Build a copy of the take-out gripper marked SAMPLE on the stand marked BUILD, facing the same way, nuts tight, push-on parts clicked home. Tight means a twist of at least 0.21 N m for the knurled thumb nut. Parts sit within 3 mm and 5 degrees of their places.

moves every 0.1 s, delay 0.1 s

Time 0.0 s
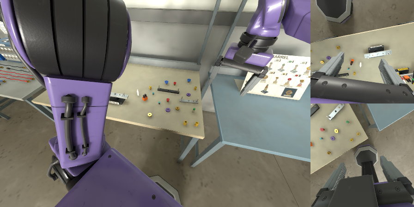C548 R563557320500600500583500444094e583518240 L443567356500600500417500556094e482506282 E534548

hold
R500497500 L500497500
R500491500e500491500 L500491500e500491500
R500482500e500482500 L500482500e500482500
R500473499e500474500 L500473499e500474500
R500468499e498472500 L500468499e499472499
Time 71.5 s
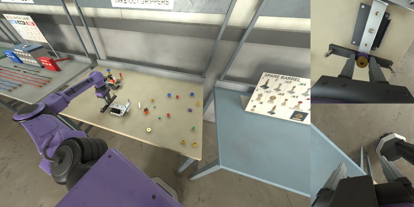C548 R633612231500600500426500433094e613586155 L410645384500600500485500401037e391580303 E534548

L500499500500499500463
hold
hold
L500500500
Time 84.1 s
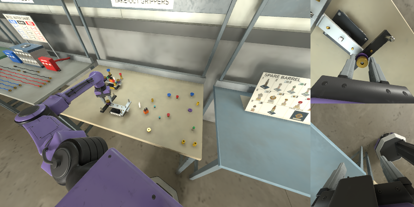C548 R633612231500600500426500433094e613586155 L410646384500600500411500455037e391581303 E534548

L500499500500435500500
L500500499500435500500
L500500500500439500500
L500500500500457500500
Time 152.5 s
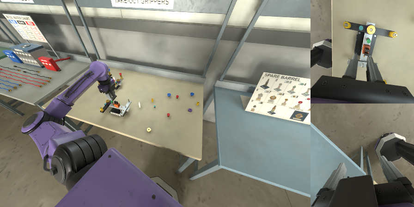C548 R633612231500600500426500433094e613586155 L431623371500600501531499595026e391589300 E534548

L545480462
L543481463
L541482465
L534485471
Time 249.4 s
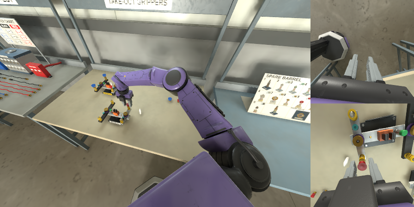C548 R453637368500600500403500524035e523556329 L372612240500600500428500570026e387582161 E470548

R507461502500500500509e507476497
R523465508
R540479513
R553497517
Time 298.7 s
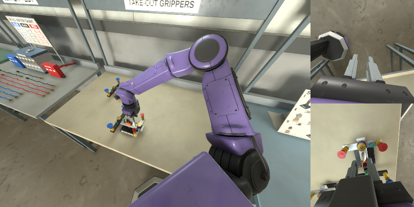C548 R472626336500600501467501406048e545527321 L372612240500600500428500570026e388582162 E470548

R562480509
R565484509
R562485508e558494484
R557487507e552496482
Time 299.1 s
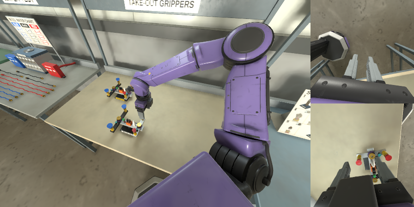C548 R492618339500600501467501406070e566524317 L372612240500600500428500570026e387582161 E470548

R544490505
R531494503
R517497502
hold
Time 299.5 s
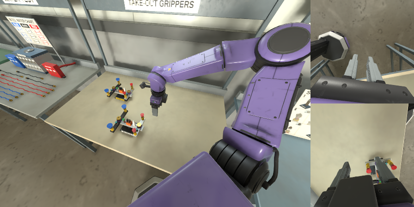C548 R507615341500600501467501406070e578524313 L372612240500600500428500570026e387582162 E470548

hold
hold
hold
hold
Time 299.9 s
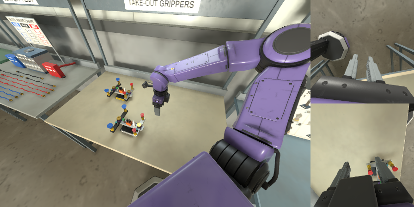C548 R508615341500600501467501406070e578524313 L372612240500600500428500570026e387582161 E470548

hold
hold
hold
hold
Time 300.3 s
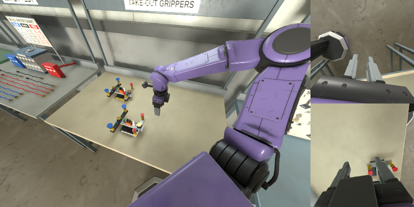C548 R508615341501600501467501406070e578524312 L372612240500600500428500570026e387582161 E470548

hold
hold
hold
hold
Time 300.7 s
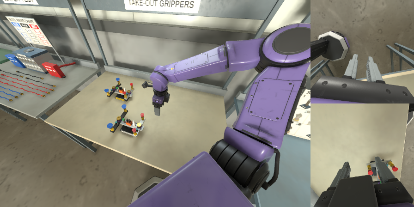C548 R508615341501600501467501406070e578524313 L372612240500600500428500570026e387582161 E470548

done
